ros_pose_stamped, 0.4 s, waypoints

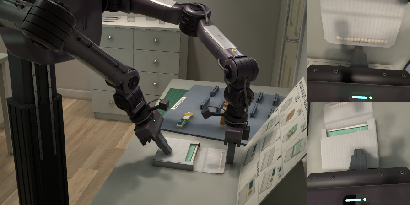R 432 100 38, 39 40 -83, 46 -87 -20, 0. L 581 221 12, -3 -1 -100, -47 88 1, 0. Base. Camera 1105 -743 600, -61 71 -36, 75 66 2
right_pose: {position: {x: 0.4322, y: 0.1002, z: 0.0384}, orientation: {x: -0.935, y: -0.201, z: -0.245, w: 0.161}}
right_gripper: {position: 0.0000}
left_pose: {position: {x: 0.5815, y: 0.2208, z: 0.0123}, orientation: {x: 0.240, y: -0.971, z: 0.001, w: 0.017}}
left_gripper: {position: 0.0000}
base: {forward: 0.0000, left: 0.0000, turn_left: 0.000}

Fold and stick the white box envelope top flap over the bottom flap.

right_pose: {position: {x: 0.4323, y: 0.0998, z: 0.0300}, orientation: {x: -0.936, y: -0.202, z: -0.240, w: 0.158}}
left_pose: {position: {x: 0.5758, y: 0.2174, z: 0.0110}, orientation: {x: 0.242, y: -0.970, z: 0.004, w: 0.029}}
base: {forward: 0.0002, left: 0.0000, turn_left: 0.000}
